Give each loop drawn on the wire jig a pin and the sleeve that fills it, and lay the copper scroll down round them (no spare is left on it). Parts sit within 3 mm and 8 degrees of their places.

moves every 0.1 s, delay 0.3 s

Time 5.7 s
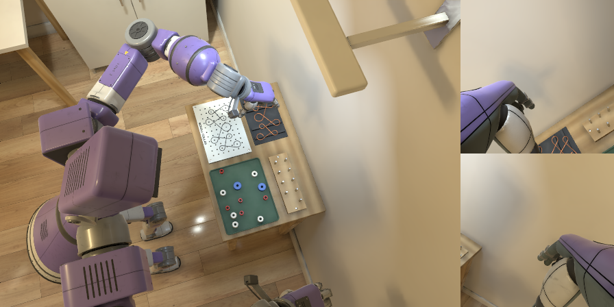C571 R540724242500600500596500528096t515488623i521606624m504606625r487607622e460683185 L522745372500600500404500472072t515512623i515395624m506456579r490460570e440714410

hold
hold
hold
hold
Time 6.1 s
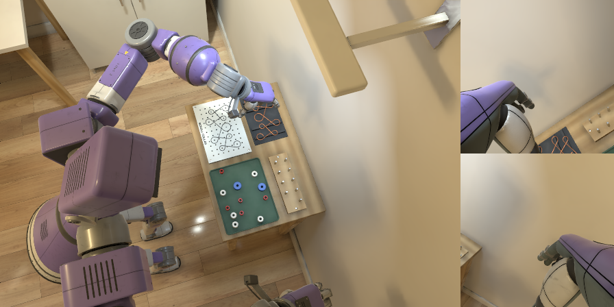C571 R540724242500600500596500528096t515488623i521606624m504606625r487607622e460683185 L522745372500600500404500472072t515512623i515395624m506457575r490460566e440714410

hold
L495510499t500499500i500504501
L490521497t500494502i500512502
L484534496t500488501i500517501
L480543495t500485501i500514501
L477549494i500511500
L477550494500499500500t500490500i500512500e485517506
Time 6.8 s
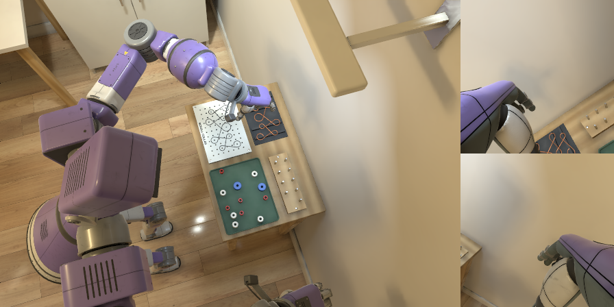C571 R540724242500600500596500528096t515488623i521606624m504606625r487607622e460683185 L519753371500600500404500472060t515507625i515406626m506457575r490460566e437717412

L477549494t500488500i500511500
L478545494t500489500i500512500
L482538496t500490500i500512500
L488525498t500491500i500512500
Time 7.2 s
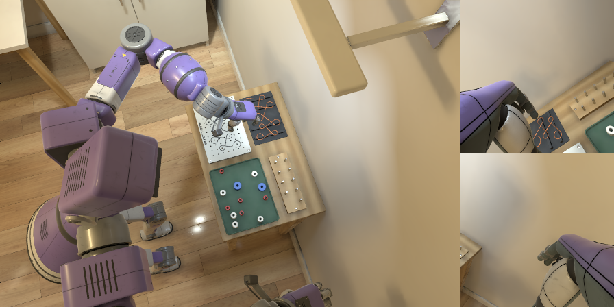C571 R540724242500600500596500528096t515488623i521606624m504606625r487607622e460683185 L508776368500600500404500471034t515489625i515423626m506457575r490460566e431725415

L494513498t500491500i500506500
Lt500490500i500504500
Lt500497499i500505499
Lt501489497i502514496m500500498r500500498
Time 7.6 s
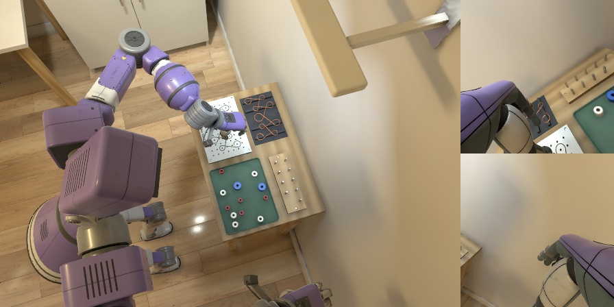C571 R540724242500600500596500528096t515488623i521606624m504606625r487607622e460683185 L503785367500600500404500471018t515479625i515435626m506457575r490460566e427730415

L502501500t500496500i499500500m500500499r501500500
L509505497t500494499i500503499r500500499
L518510494t500488497i501508497m500500497r500499498
L530516489t499501501i499495501m500500501r500500501e529507487
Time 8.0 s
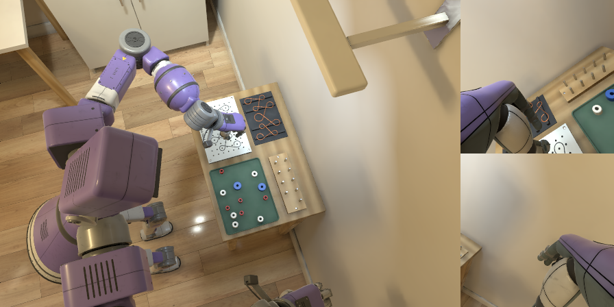C571 R540724242500600500596500528096t515488623i521606624m504606625r487607622e460683185 L504785367500600500404500471004t516469623i516444624m506457573r490460565e428730415

L539521486i499492502
L545525484
L546526484
L545525484
